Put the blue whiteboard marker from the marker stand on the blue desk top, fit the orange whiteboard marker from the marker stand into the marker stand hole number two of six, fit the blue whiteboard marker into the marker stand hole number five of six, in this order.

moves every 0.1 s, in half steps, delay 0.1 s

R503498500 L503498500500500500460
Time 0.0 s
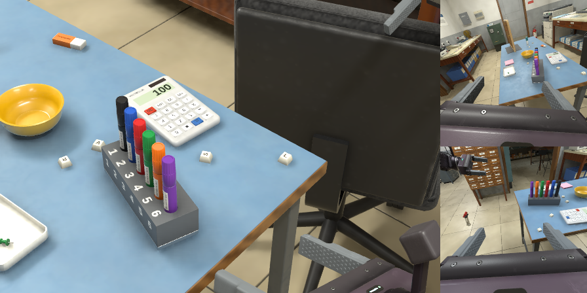C542 R570639456434538435432504573110e676561494 L511631354428523566569533564110e560547281

L494500516498500496460
L480502541494498489460
L466504566490496481500
L458506585488496474460
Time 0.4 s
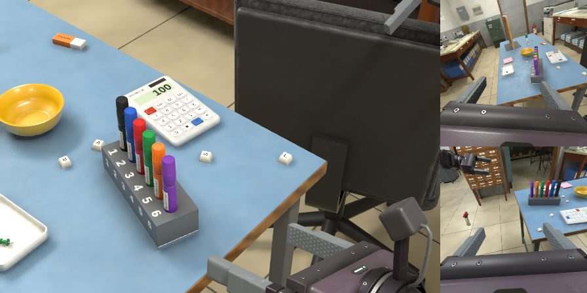C542 R571639456434538436432504573110e676560494 L508632360429529564570531564095e558546282

L454504593485494471460
L454504593484494473465
L457504592485496471500
L457504592485496471500
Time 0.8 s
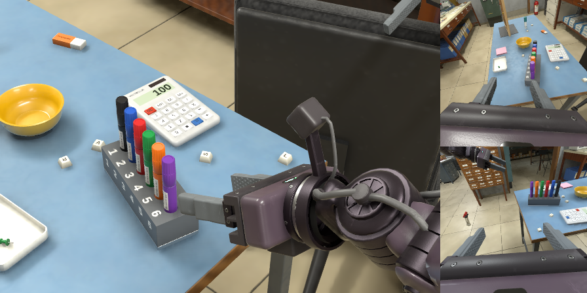C542 R570639456434538435432504573110e676560494 L495634383435552556573522564049e552549287

L455504591485496471500
L455504591485496471500
L458506591485496471500
L458508591484496470500
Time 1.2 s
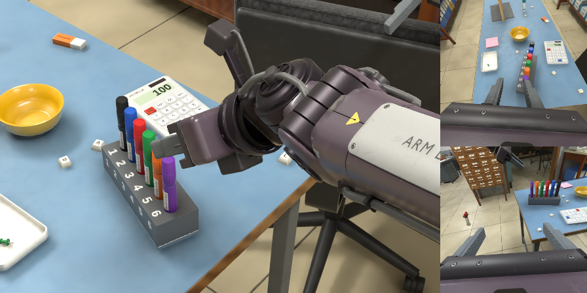C542 R571639456434538436432504573110e676560494 L486635401445568548574514565038e549559296

L458508591484496470500
L460508592485496471500
L464512588487496473500
L466516582488496474500
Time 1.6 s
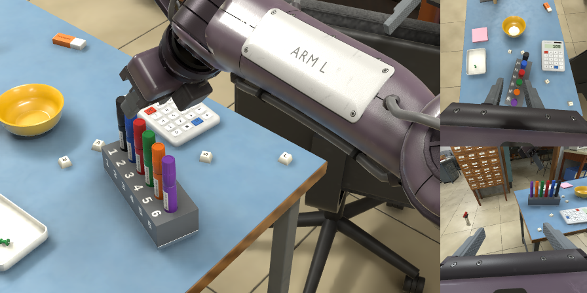C542 R570639456434538435432504573110e677560494 L475638424461584537574504567038e540572330

L471520570489496480500
L479524551492498488500
L487526531497500495500
L494514510
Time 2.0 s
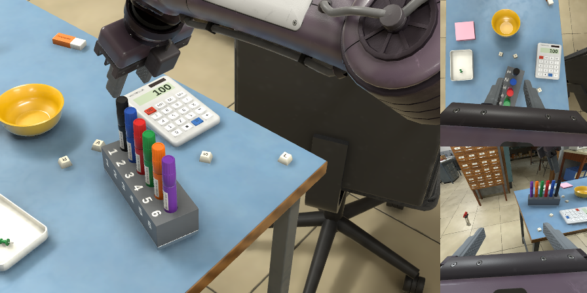C542 R571639457434538435432504573110e677560494 L470643436471590532573500568038e536569351

L500502497
hold
hold
hold
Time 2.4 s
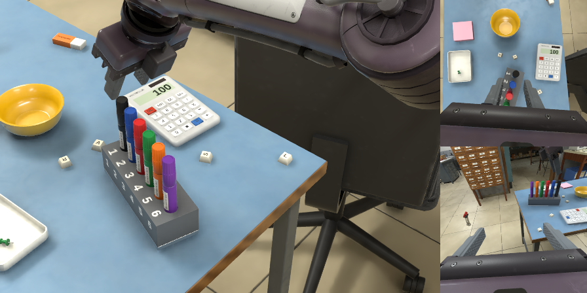C542 R571639456434538435432504573110e677560494 L469644437471590532573500568038e536568354

hold
L503496497
hold
hold
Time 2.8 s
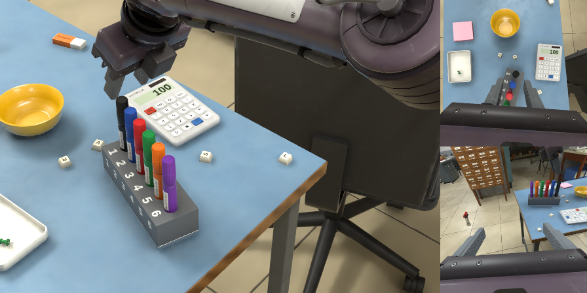C542 R571639456434538435432504573110e677560494 L469644437470590532573500568038e536568354

hold
hold
L503534500
L503568500
L503568500
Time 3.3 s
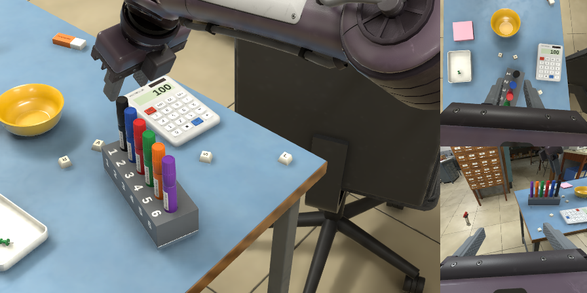C542 R571639456434538435432504573110e677560494 L469647437471590532573500568038e537568355

L501548498
L503530497
L505516497
hold
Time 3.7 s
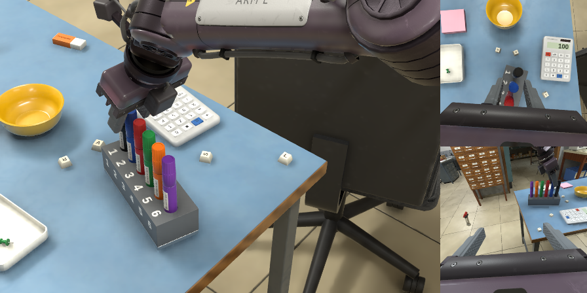C542 R571639456434538435432504573110e677560494 L469659437471590532573500568038e539569362

hold
L502498494500500500462
hold
L504496498
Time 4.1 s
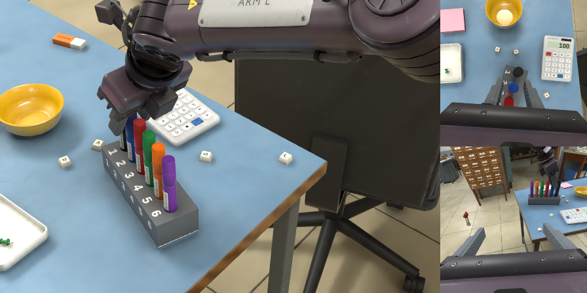C542 R571639456434538435432504573110e677560494 L469660437470590532573500568038e539569363

hold
hold
hold
hold
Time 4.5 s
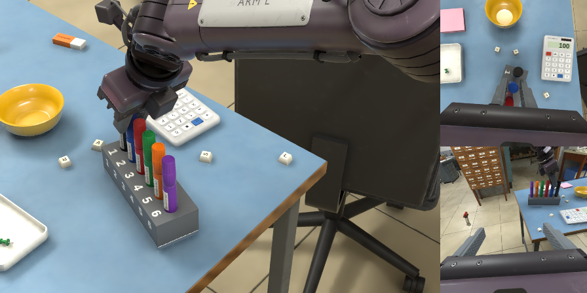C542 R571639456434538435432504573110e677560494 L469660437471590532573500568017e539569363

hold
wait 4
L504496495
hold
L504496495
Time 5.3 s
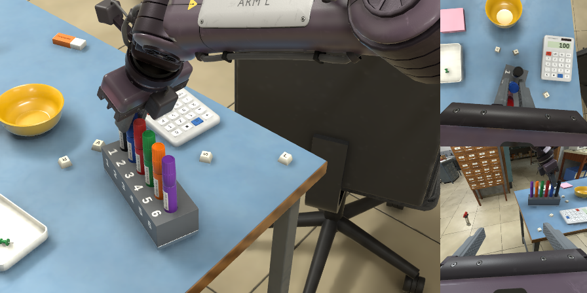C542 R571639456434538435432504573110e677560494 L469660437471590532573500568017e539569363

hold
hold
L503476497
L504450495
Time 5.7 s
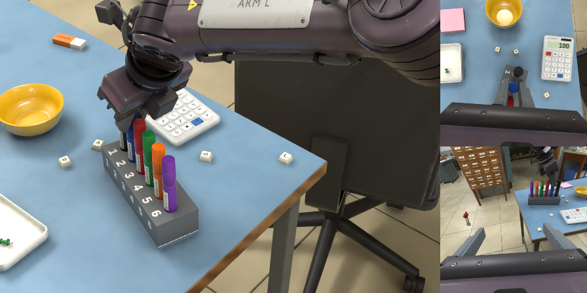C542 R571639456434538435432504573110e677560494 L469659437470590532573500568017e539569362

L504420495e489498467
L510406498e491498468
L547428504
L584466510
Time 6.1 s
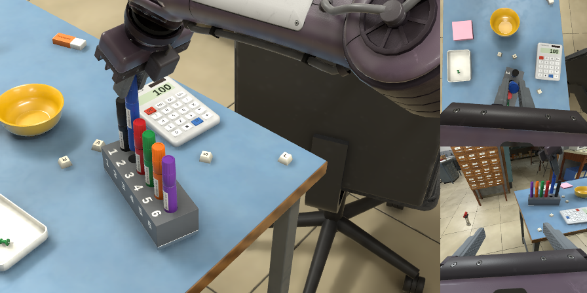C542 R571639456434538435431504573110e677560494 L471642437470590532573500568017e537569353

L595512500
L581544489
L549566489
L515568495
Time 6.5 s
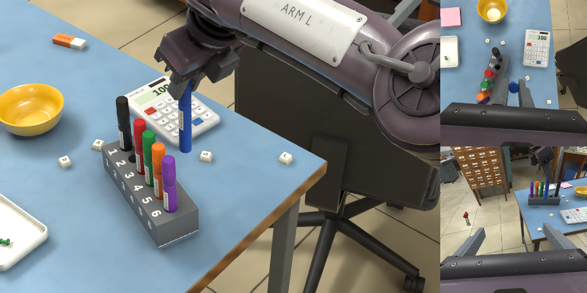C542 R571639456434538435432504573110e677560494 L489647437470590532573500568017e542576344

L503556497
L501536498
L504516498
L503502497
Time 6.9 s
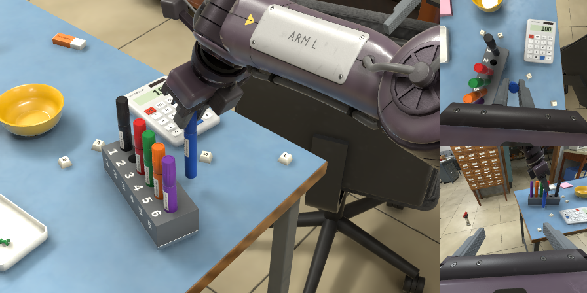C542 R570639456434538435432504573110e677560494 L489658437471590532573500568017e543577345

hold
hold
hold
hold
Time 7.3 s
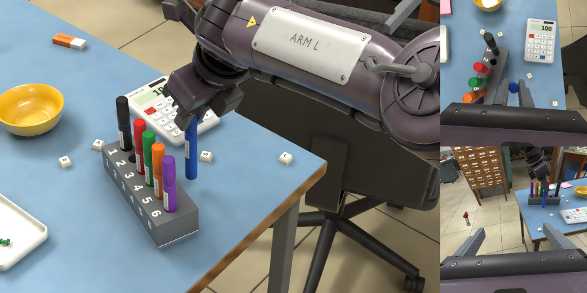C542 R571639456434538435432504573110e677560494 L489658436470590532573500568017e544577345

L500500500
L500500500
hold
hold
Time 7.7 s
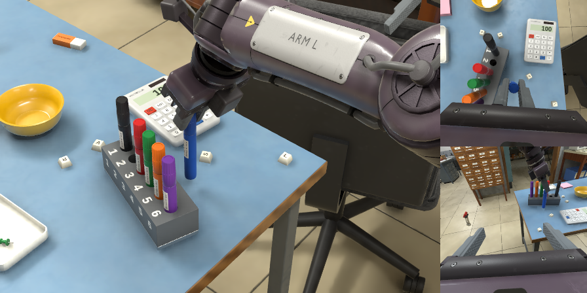C542 R571639456434538435432504573110e677560494 L489658437471590532573500568017e543577346

L501512498
L501526498
L501522498
L501510498500500500521
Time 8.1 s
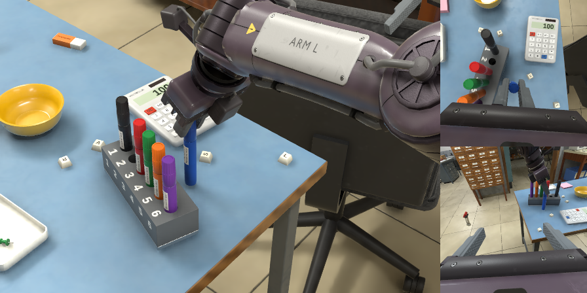C542 R571639456434538435432504573110e677560494 L489662437471590532573500568017e544578347

hold
L503500497
hold
hold
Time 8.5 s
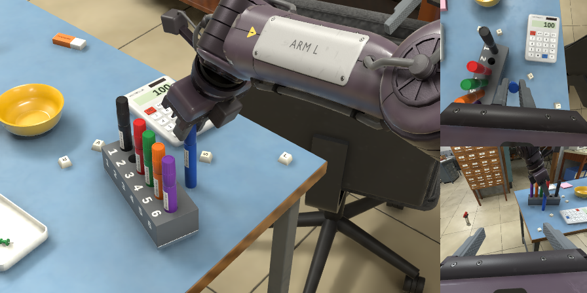C542 R571639456434538435432504573110e677560494 L489663437471590532573500568026e544578348

hold
hold
hold
L501480498
L501462498
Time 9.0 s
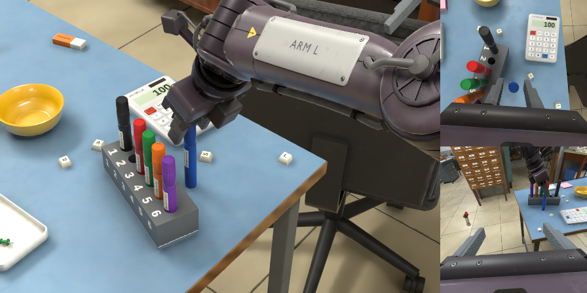C542 R571639456434538435432504573110e677560494 L489662437471590532573500568038e544578347

L500442497e496496489
L499430492
L486440467
L472460444
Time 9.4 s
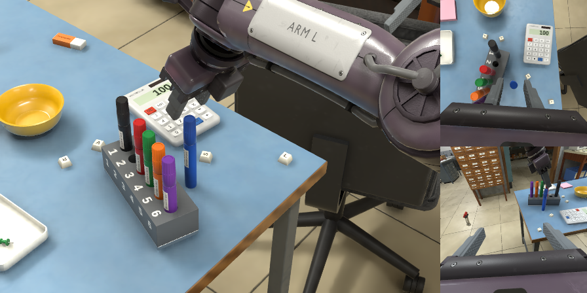C542 R571639456434538435432504573110e677560494 L489650436470590532573500568038e543577344

L466484433498498499500
L467498434
L476508448498500499500
L485510466
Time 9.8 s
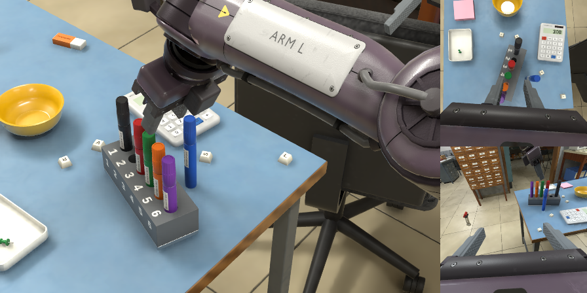C542 R571639456434538435432504573110e677560494 L481647422471591531573500569038e541574335

L493506483
hold
hold
hold
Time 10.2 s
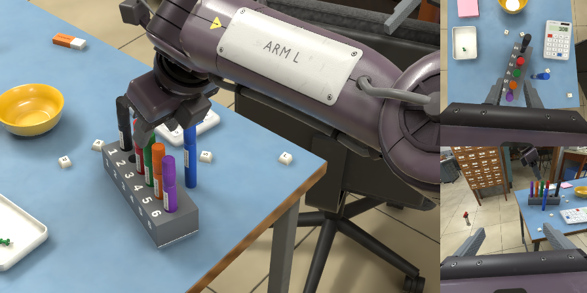C542 R571639456434538435432504573110e677560494 L480649419471591530573500569038e541573333

L503524500
L503548500
R501500498 L503548500
L501534498
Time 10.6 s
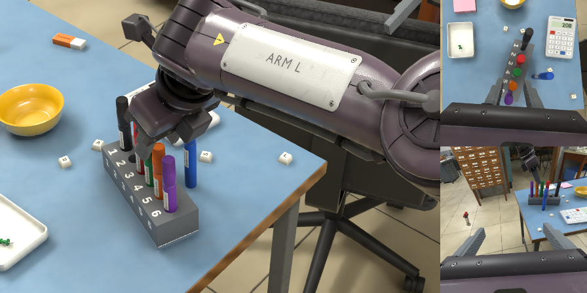C542 R571639456434538435432504573110e677560494 L480655419471591530573500569038e541574334

L503522497
L503510497
hold
hold
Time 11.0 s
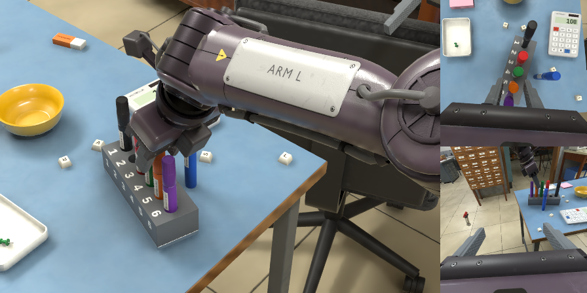C542 R571639456434538435432504573110e677560494 L480660419471591530573500569038e542575336

L501498498500500500462
hold
hold
hold
hold
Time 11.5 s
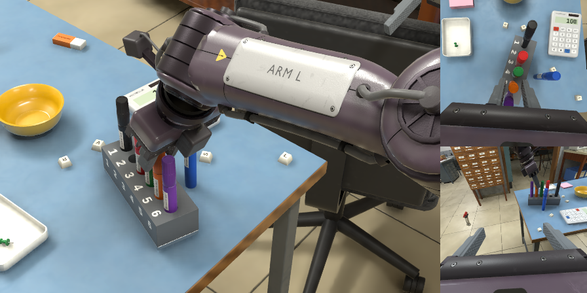C542 R571639456434538435432504573110e677560494 L480660419471591530573500569022e542575336

hold
hold
hold
L501476498e500502500
L501452498
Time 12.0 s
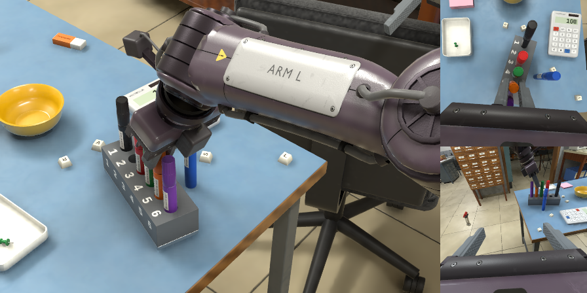C542 R571639456434538435432504573110e677560494 L480659419471591530573500568017e542575336

L503424497
L500408497
L481428489
L461462487
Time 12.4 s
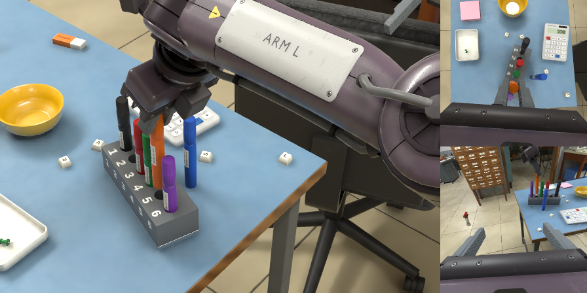C542 R571639456434538435432504573110e677561494 L478642418471591530573501569017e539572332

L441486513
L434494543
L451500571
L478504584
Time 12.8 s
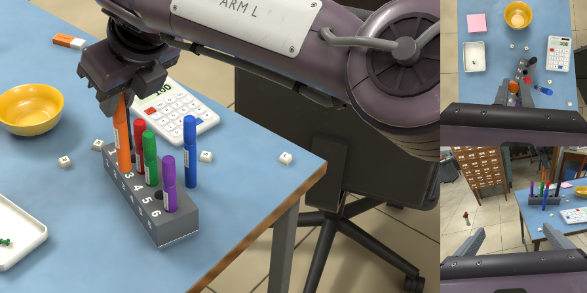C542 R570639456434538436432504573110e677561494 L466640424472591530573500569017e535569341

L512508569
L536512541
L531520516
L513520501
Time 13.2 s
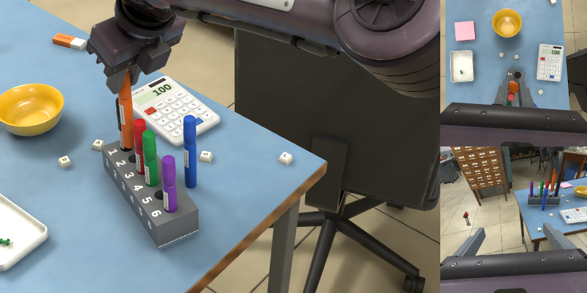C542 R571639456434538435432504573110e677560494 L469643437471591530573501568017e535567355

L501514496
L501506498
hold
hold
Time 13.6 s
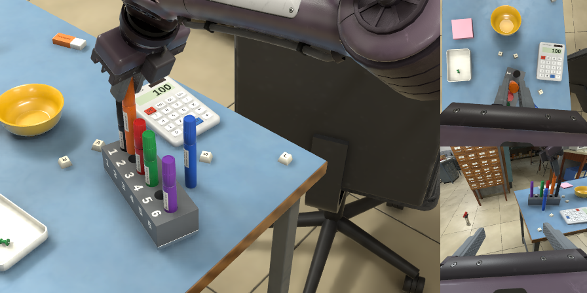C542 R570639456434538435432504573110e677561494 L469646437471591530573500569017e536568356

hold
hold
hold
L504498495
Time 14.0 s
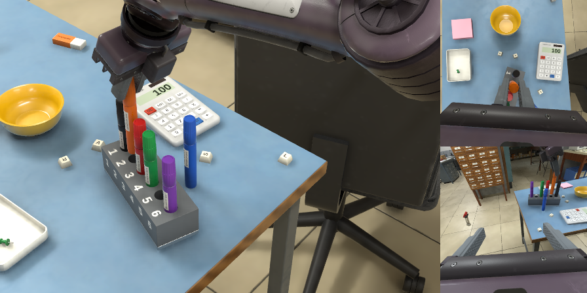C542 R571639456434538435432504573110e677561494 L469646437471591530573500569017e536568356

hold
hold
hold
L501508498
L501518498
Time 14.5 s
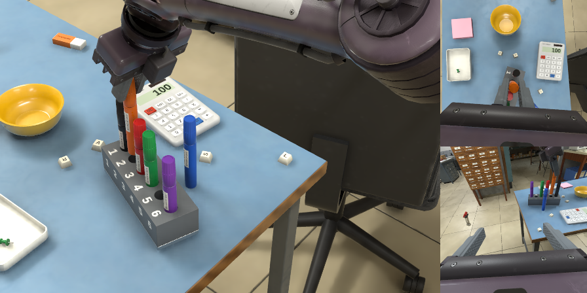C542 R571639456434538435432504573110e677561494 L469646437471591530573500569017e536568356

L503520500
L501516498
L501520498
L503528497
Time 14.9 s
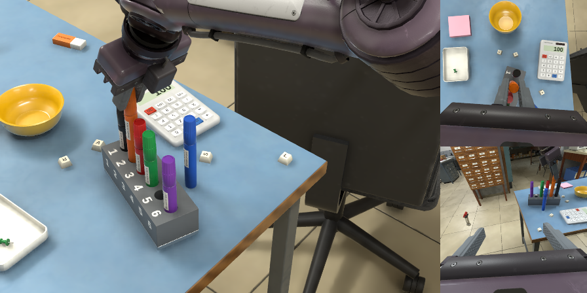C542 R571639456434538435432504573110e677561494 L469651437471591530573500568017e537568358

L503532497
L503530497
L504522498
L503514497
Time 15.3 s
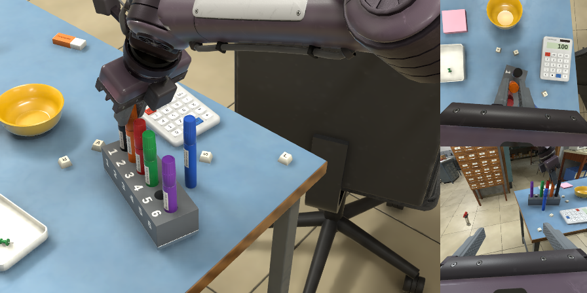C542 R571639456434538435432504573110e677561494 L469658437471591530573500568017e538568363

hold
L504498495
hold
hold
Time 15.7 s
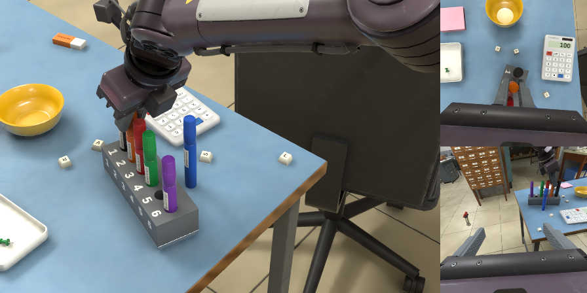C542 R571639456434538435432504573110e677561494 L469660437471591530573500568017e539568365

L504498495500500500521
hold
hold
hold
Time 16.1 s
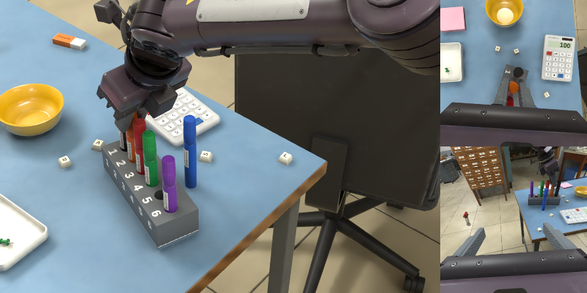C542 R571639456434538435432504573110e677561494 L469660437471591530573500568025e539568364

hold
L503496497
L503488497
L503472497
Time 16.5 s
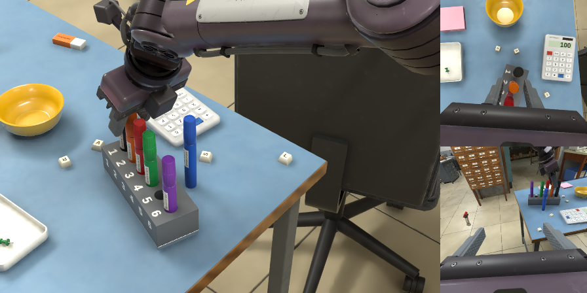C542 R571639456434538435432504573110e677561494 L469660437471591530573500568038e539568364

L503452497
L504432498e492500472
L522434496
L555456495
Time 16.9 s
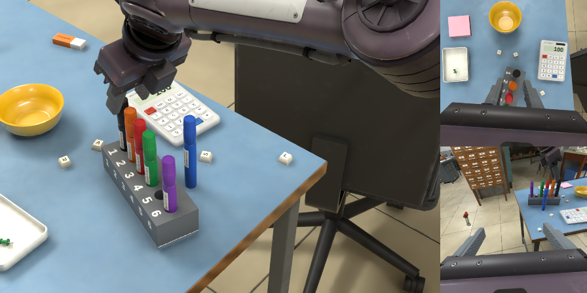C542 R571639456434538435432504573110e677560494 L469648437471591530573501569038e537568358

L578482496
L582502497
L568514498501502498500
L545518500
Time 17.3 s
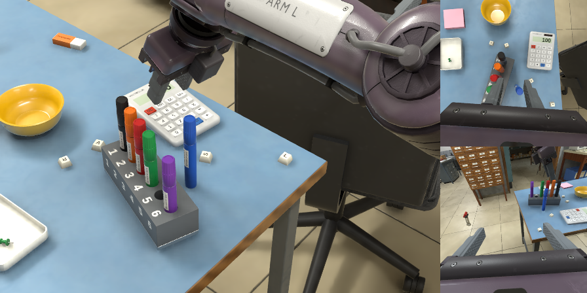C542 R571639456434538435432504573110e677560494 L485646437471591530573500568038e540574347

L525516498
hold
hold
L503498497502500501500
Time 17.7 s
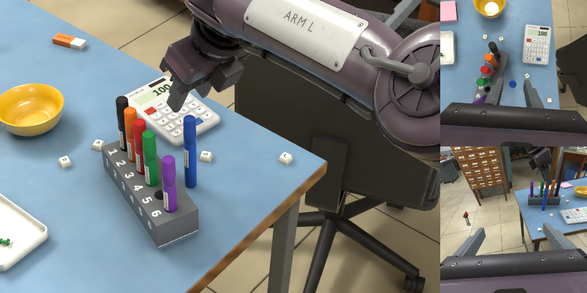C542 R571639456434538435432504573110e677561494 L489649437472591531573500568038e542576344

hold
L503498497
L501516498
L500546500
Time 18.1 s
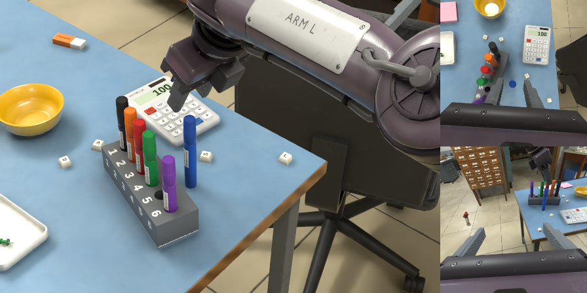C542 R571639456434538435432504573110e677560494 L489649437471590532573500568038e542576344

L500560500
L500552500
L501536498
L503520497
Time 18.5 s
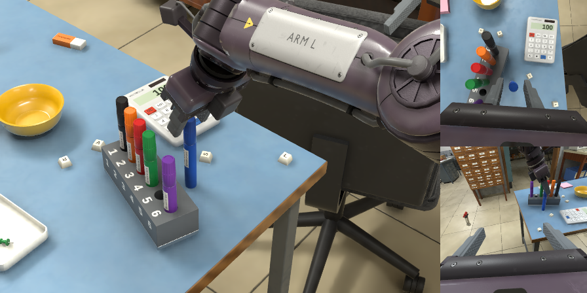C542 R571639456434538435432504573110e677561494 L489661437471591531573500568038e543577347

L503506497500500500500
hold
hold
L501498498500500500462
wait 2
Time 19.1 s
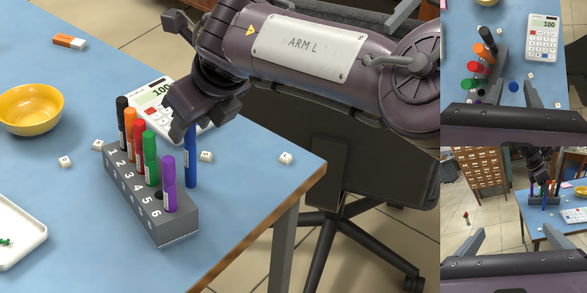C542 R571639456434538435432504573110e677560494 L489663437471591531573500568038e544577348

hold
hold
hold
hold
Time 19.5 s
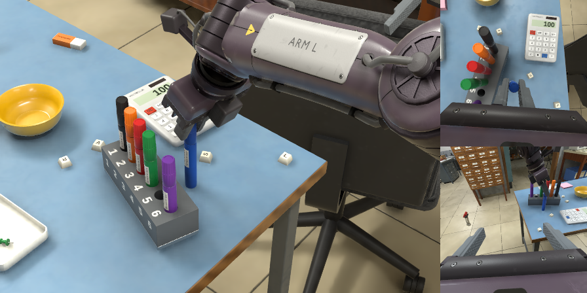C542 R571639456434538435432504573110e677561494 L489663437471591531573500568017e544577348

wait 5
L498498499
hold
hold
hold
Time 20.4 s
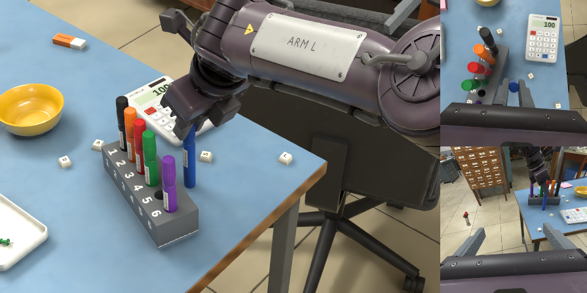C542 R571639456434538435432504573110e677561494 L489663437471591531573500568017e544577349

L503478497
L503452497e498498490
L501422498e495496488
L502406494
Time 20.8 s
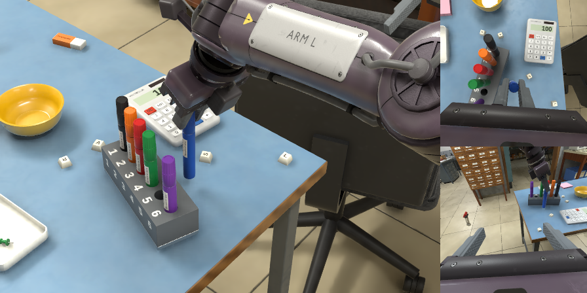C542 R571639456434538435432504573110e677560494 L489656437471591531573500568017e543577347

L498420466
L493446441
L477476429
L463498433
